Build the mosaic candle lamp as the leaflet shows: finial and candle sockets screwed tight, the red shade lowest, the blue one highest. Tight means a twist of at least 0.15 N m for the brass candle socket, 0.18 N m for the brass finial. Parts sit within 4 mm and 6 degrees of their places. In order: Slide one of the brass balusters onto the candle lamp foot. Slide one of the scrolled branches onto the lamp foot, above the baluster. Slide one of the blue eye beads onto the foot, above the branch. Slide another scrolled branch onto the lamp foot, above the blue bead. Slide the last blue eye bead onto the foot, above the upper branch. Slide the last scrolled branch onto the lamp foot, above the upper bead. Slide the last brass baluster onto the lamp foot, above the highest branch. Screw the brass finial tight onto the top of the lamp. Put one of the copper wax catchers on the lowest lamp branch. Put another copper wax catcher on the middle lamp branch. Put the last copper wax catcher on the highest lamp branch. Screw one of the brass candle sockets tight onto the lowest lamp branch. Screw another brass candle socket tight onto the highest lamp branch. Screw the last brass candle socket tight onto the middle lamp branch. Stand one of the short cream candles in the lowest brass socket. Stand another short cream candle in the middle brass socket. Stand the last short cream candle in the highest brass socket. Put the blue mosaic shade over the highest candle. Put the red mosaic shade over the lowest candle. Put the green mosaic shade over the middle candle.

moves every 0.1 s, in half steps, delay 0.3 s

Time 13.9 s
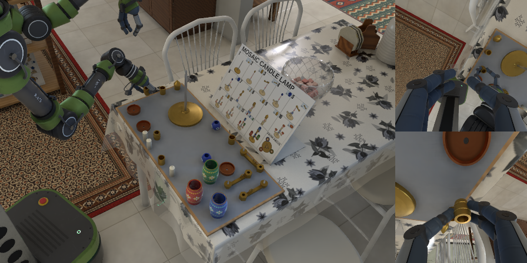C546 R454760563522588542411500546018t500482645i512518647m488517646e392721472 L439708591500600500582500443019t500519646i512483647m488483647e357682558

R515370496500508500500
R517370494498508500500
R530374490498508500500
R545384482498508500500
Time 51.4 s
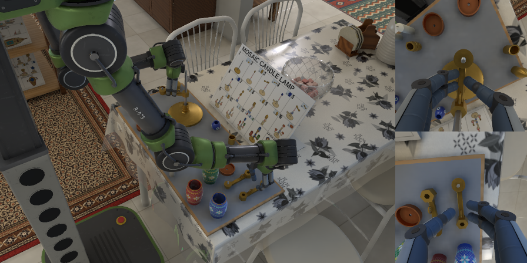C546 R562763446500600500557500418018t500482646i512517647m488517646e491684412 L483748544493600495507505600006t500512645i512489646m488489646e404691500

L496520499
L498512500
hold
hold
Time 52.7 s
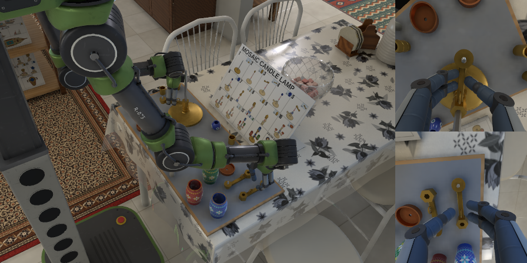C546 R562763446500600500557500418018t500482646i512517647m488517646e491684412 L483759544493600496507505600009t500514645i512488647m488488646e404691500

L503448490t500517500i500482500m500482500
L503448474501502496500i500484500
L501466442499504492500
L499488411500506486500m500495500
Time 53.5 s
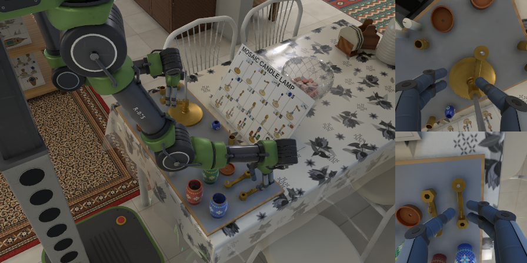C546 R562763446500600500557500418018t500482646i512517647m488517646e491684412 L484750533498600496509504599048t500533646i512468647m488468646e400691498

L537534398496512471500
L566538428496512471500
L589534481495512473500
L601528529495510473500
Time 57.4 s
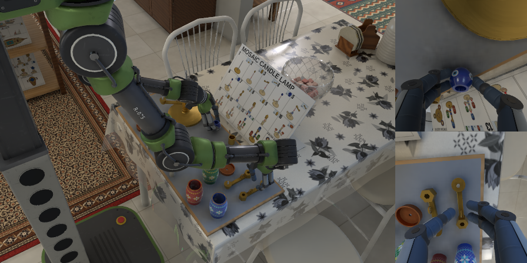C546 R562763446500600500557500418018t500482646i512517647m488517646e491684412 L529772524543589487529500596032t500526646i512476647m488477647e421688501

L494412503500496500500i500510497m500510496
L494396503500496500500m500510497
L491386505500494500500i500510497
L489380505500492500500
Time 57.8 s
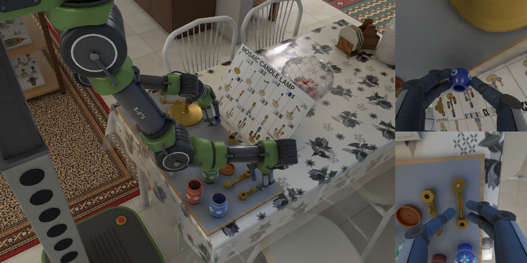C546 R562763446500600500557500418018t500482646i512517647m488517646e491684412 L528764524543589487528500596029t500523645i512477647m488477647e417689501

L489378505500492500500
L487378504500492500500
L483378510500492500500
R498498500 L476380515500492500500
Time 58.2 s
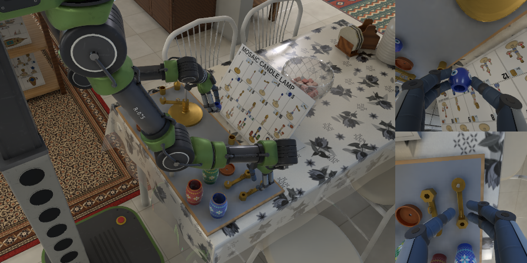C546 R562763446500600500557500418018t500482646i512517647m488517646e491684412 L527745525544589489525500597029t500523645i512477647m488477646e413690500

L460390525500492500500
L441406535500492500500
L421436546500492500500
L408462555500492500500
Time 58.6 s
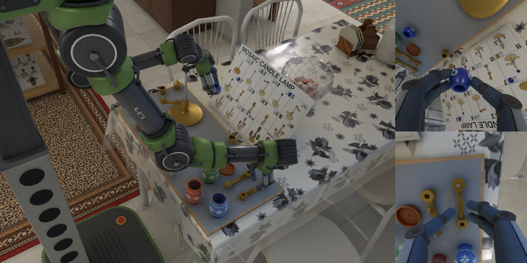C546 R562763446500600500557500418018t500482646i512517647m488517646e491684412 L525723527545589491520500598029t500523645i512477647m488477646e412690500

L404484556
L410494553500494500500
L428498543
L448500532500496500500
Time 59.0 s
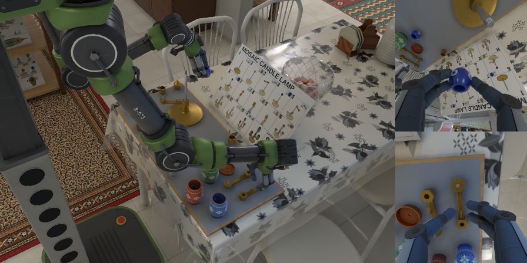C546 R562763446500600500557500418018t500482646i512517647m488517646e491684412 L513710534545589493515500599029t500523645i512477647m488477646e406691500

L469500518
hold
hold
hold
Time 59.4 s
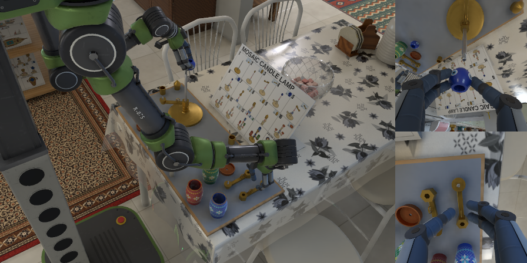C546 R562763446500600500557500418018t500482646i512517647m488517646e491684412 L499709542546589494513500599029t500523645i512477647m488477646e397691498

hold
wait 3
L498498498
hold
hold
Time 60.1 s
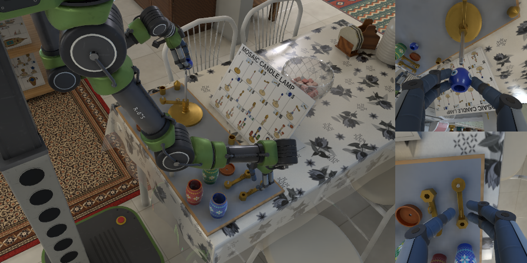C546 R562763446500600500557500418018t500482646i512517647m488517646e491684412 L498710543545589495512500599029t500523645i512477647m488477646e396691497

hold
R498512504 L494500501497500508500
R499528506500502500500 L492502501496500514500
R499542506 L492508503496500512500
R500548502 L494512501497500508500
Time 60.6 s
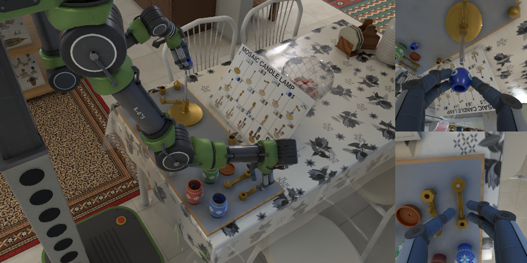C546 R562763446500600500557500418018t500482646i512517647m488517646e491684412 L498710543545589494512500599029t500523645i512477647m488477646e396691497

R498544500 L494516501
R498538500 L494516499500500502500
R496524499 L494518499
L496522499
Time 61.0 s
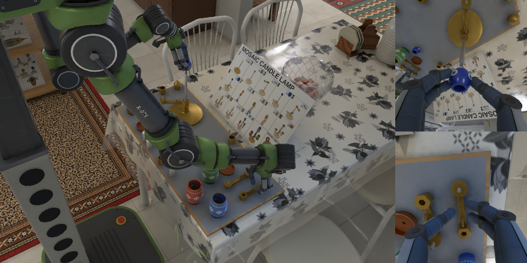C546 R563771447500600500556500417018t500482646i512517647m488517646e494683413 L497711543539592492512503599029t500523645i512477647m488477646e398691498

L498526500
L498530500
Rt500499500 L500534500
L500540500
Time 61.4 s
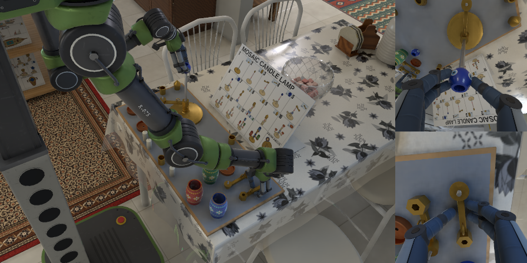C546 R562774447500600500556500417018t500482645i512517647m488517646e496681414 L496715543539592492512503599029t500523645i512477647m488477646e397691498

L498556500
L496572499
L496586499
L498592500
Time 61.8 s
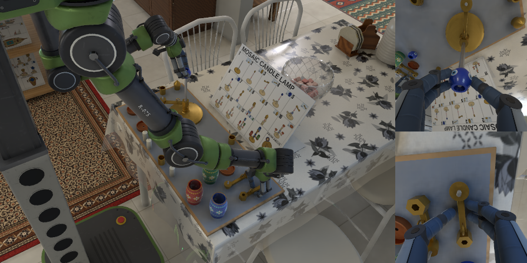C546 R562774447500600500556500417018t500482645i512517646m488517646e496681414 L496722543539592492512503599029t500523645i512477647m488477646e396691497

L498590498
Rt500499500 L498586498
L496568498
Rt500498501 L496552499
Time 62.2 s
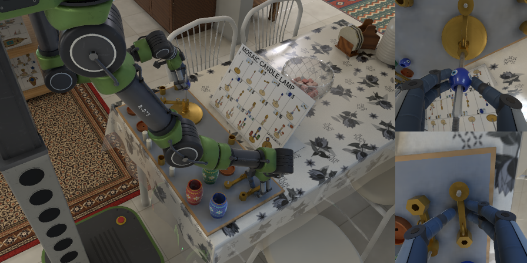C546 R562774447500600500556500417018t500482645i512517646m488517646e496681414 L496737543538592492512503599029t500523645i512477647m488477646e393691496

L498534500
L498526500
L498514500
Lt500490497m500511496
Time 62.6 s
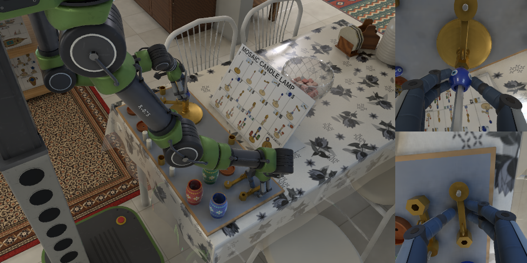C546 R563774446500600500556500417018t500482645i512517646m488517646e496681414 L496749543539592492512503599029t500523645i512477647m488477646e393691496

hold
hold
R498502500t500504500i500496500m500496500 Lt500495499i500505499m500505499
Lt500499500i500499500m500500501
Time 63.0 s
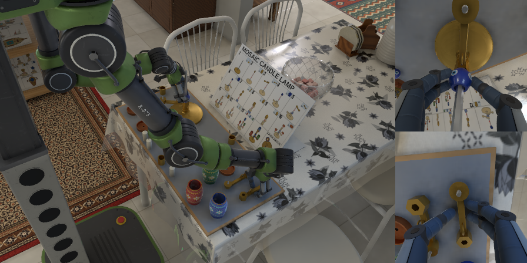C546 R563774446500600500556500417018t500482645i512517646m488517646e496681414 L496752543539592492512503599029t500523645i512477647m488477646e393691496

Rt500505500i500495500 Lt500501500i500498500m500498500
Rt500505500i500495500m500496500 L498498500t500502500i500497500m500497500
R500500498t500505500i500495500m500496500 L492482501t500504500i500496500m500496500
Rt500506500i500495500m500495500 L484464500t500509500i500492500m500492500
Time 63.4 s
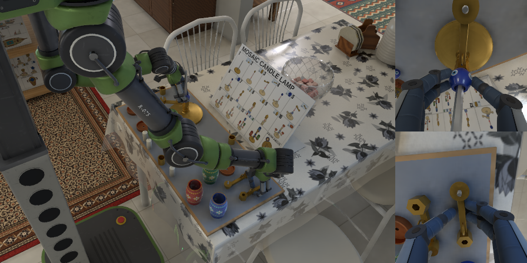C546 R562774447500600500556500417015t500483646i512515647m488515646e496681414 L496752543539592492512503599031t500524645i512476647m488476647e393691496

Rt500502500i500497500m500501500 L470454496500504502500
R498500498t500509496i500494497m500495498 L458454484501510504500m500495500
R498500498t500517492i500489495m500489495 L440464466503520510500t500502500
R498498498t500523488i500484492m500484493 L424476448504530515500
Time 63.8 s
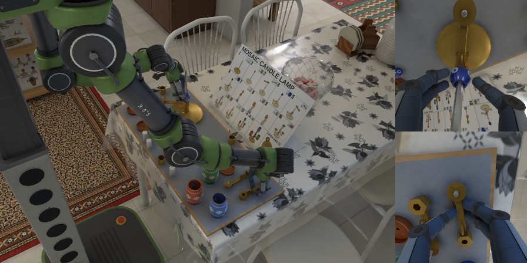C546 R562774447500600500556501417010t500485647i512511647m488512647e497681414 L494748543539592492512503599042t500530646i512471647m488471647e392691496

Rt500521489 L410488432508540519500
R498492500t500520490i500483492m500484493 L403494423509546521500
R496476499 L400498418511550524500
R498456502500496500500 L400500418513552524500
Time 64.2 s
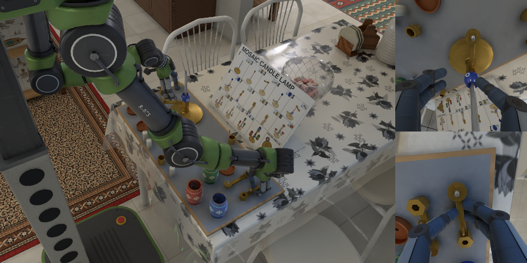C546 R563774447500600500556500417006t500487645i512510647m488511646e496681414 L483742537531594490525502597049t500533645i512468647m488467647e384691492

R498434504500482500500 L400502418515552522500
R495420507500464498500 L402500419516550520500
R494404513502448488500 L405500423514546518500
R494394517503438476500 L412500430512538514500
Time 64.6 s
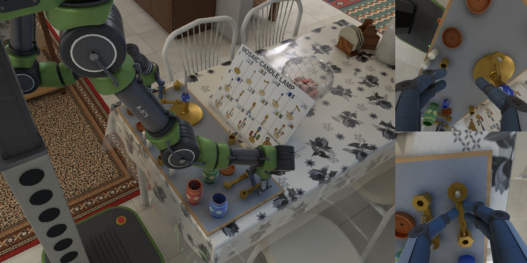C546 R563769447500600500557500418006t500488645i512510647m488511646e494682414 L466742522514599490553501585049t500533645i512468647m488467647e368687488

R493392519503438460500 L429502444511528509500
R493396519504442450500 L447502459507520507500
R492404517503446444500 L469500476
R492412515501446444500
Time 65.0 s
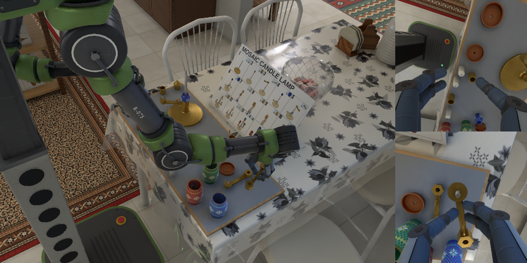C546 R562753449510600503580494440006t500488645i512510647m488511646e490684414 L449742509502600498573500568049t500533645i512468647m488467647e351681494

R492420513497442445500
R490426513493440449500
R491432511486438452500 L498500498
R488438513480436455500
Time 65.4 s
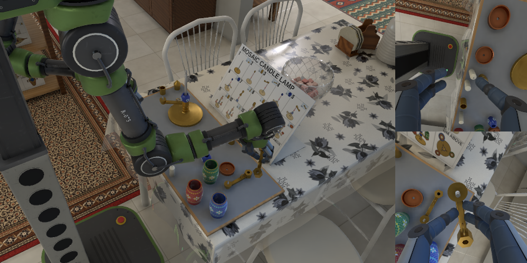C546 R562736452540591513589466469006t500488645i512510647m488511646e476689411 L444742505500600500578500563049t500533645i512468647m488467647e345677501

R488442513475436458500
R486448514472438464500
R489466509479458477500
R495482505
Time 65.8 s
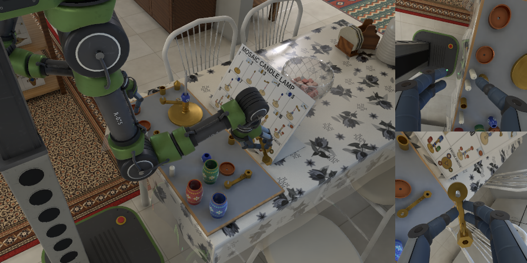C546 R561724455557578525579439507006t500488645i512510647m488511646e467691409 L444742505499600500577501563049t500533645i512468647m488467647e345677501

R498496502496494498500
hold
R498498498t500519491i500482491
R498498498
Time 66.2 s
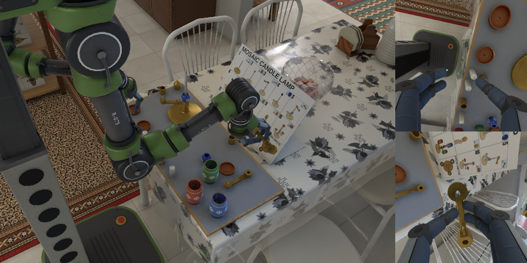C546 R559718457561573531566432531006t500488645i512510647m488511646e463691409 L444743505500600500577501563049t500533645i512468647m488467647e345677501

hold
R496490501493488493500
R491476509480468483500
R486464516469448476500
R481460522461438475500
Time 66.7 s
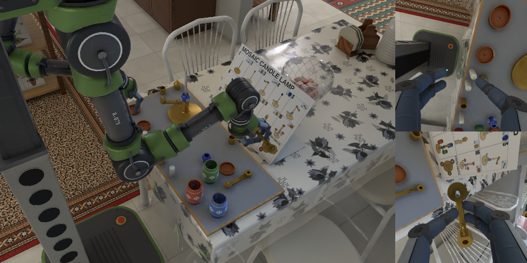C546 R559718457560573531566432532006t500488645i512510646m488511646e464691409 L444743505499600500577501563049t500533645i512468647m488467647e345677501

R479460523457436476500
R477464525454438480500
R476466529452438482500
R474468533449440485500
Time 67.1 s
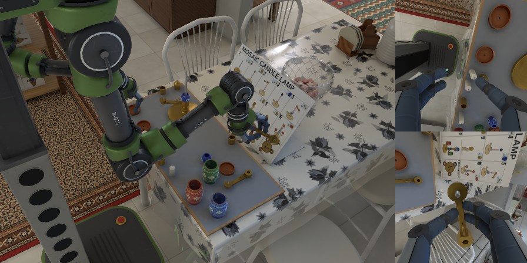C546 R558713459560571536546432557006t500488645i512510646m488511646e462691409 L444743505499600500577501563049t500533645i512468647m488467647e345677501

R471470537449440489500
R466474542448440493500
R462478547448438495500
R457484553448438499500
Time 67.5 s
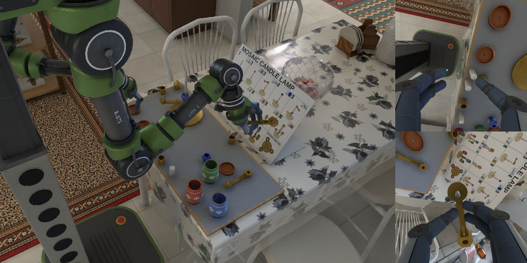C546 R554707465555575537511450586006t500488645i512510646m488511646e463691410 L444743505499600500577501563049t500533645i512468647m488467647e345677501

R452488558451438504500
R445492564452436510500
R441494569454434514500t500518492
R436496572458434517500
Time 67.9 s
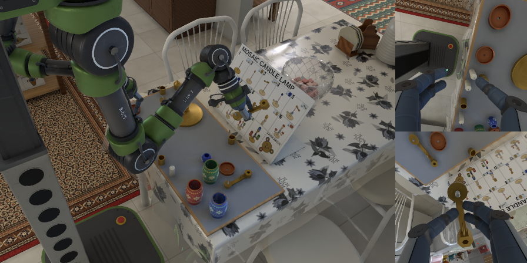C546 R547704473545584530474480595006t500488645i512510646m488511646e465690415 L444743505499600500577501563049t500533645i512468647m488467647e345677501

R431498578461434521500
R427500579465432524500
R425500581466432526500
R425500581468430526500
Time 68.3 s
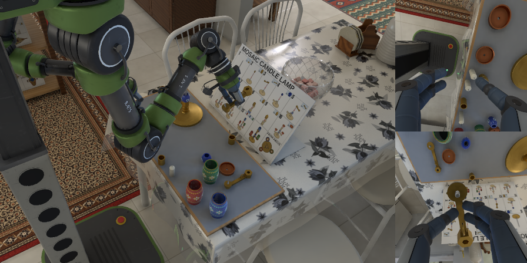C546 R537703485528594518440503580006t500487645i512510646m488511646e467689424 L444743505499600500577501563049t500533645i512468647m488467647e345677501

R425502581473428525500
R427502581479426520500
R429506580486424512500
R431510580493422505500
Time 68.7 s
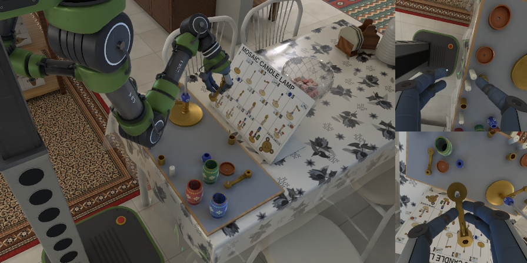C546 R523704499509600504412506547006t500487645i512510646m488511646e469685434 L444743505499600500577501563049t500533645i512468647m488467647e345677501

R434516576498422502500
R438522577502426502500
R445526567502436502500
R457526553502450500500
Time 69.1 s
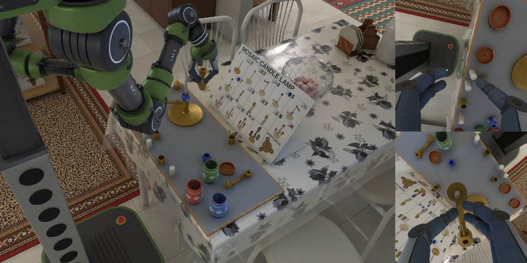C546 R510705514500600494400501501006t500487645i512510646m488511646e467683442 L444743505500600500577501563049t500533645i512468647m488467647e345677501

R471520535504468501500
R484512516504484501500
hold
hold
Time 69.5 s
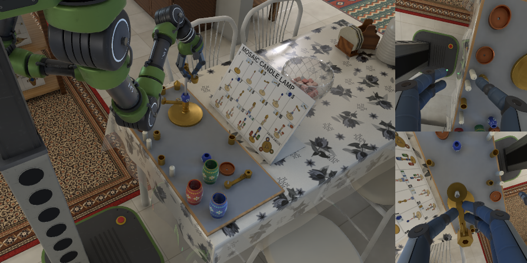C546 R500710526502600493408500461006t500487645i512510646m488511646e464682444 L444743505500600500577501563049t500533645i512468647m488467647e345677501

hold
hold
hold
hold
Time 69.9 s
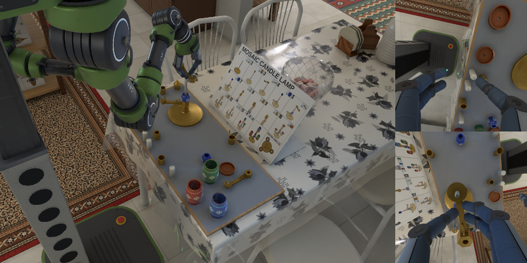C546 R498711529503600495411500455006t500487645i512510646m488511646e463683443 L444743505500600500577501563049t500533645i512468647m488467647e345677501

R501496496 L501498494
R501496494
hold
R501498496
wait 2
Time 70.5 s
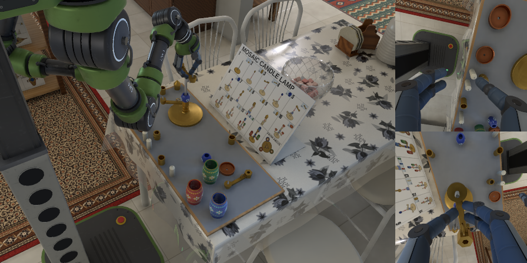C546 R499711528503600495411500455006t500487645i512510646m488511646e463683443 L444742505500600500578501563049t500533645i512468647m488467647e345677501

R510498501501504504500
R522498505501506508500
R526502505501508510500
R522508505501506508500
R512510502
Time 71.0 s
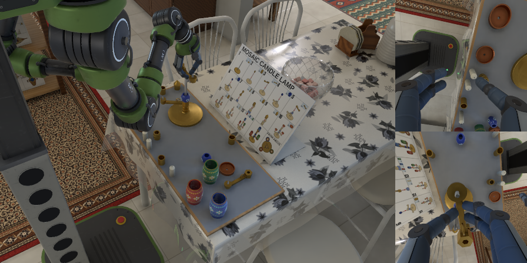C546 R499711528502600495410499456006t500487645i512510646m488511646e464682443 L444742505500600500577501563049t500533645i512468647m488467647e345677501

R504512499
R500512498
R498514498
R501516496
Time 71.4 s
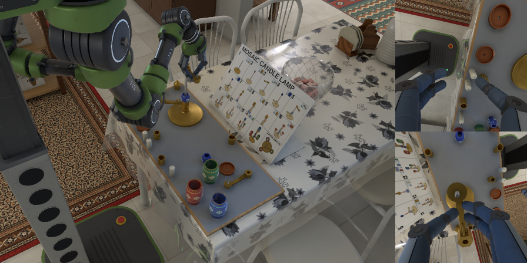C546 R503713530497600495409495459006t500487645i512510646m488511646e466681446 L444742505500600500577501563049t500533645i512468647m488467647e345677501

R501518496
R501516496
R501514496
R499512496
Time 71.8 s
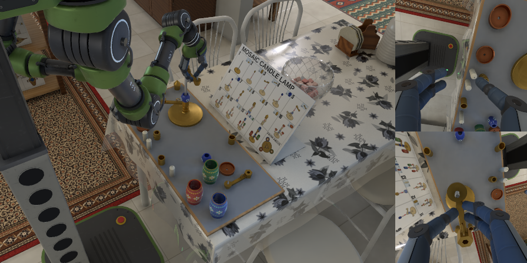C546 R503715530497600495409495459006t500487645i512510646m488511646e466681445 L444742505500600500577501563049t500533645i512468647m488467647e345677502

R499512496
R498510498
R500512498
R500514498t500517492i500481490m500483492
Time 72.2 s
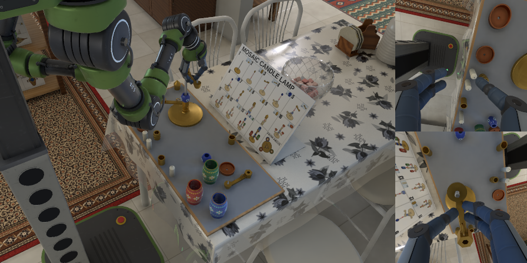C546 R503719530497600495409495459006t500487645i512510646m488511646e466682444 L444742505500600500577501563049t500533645i512468647m488467647e345677502

R501516496
hold
hold
hold
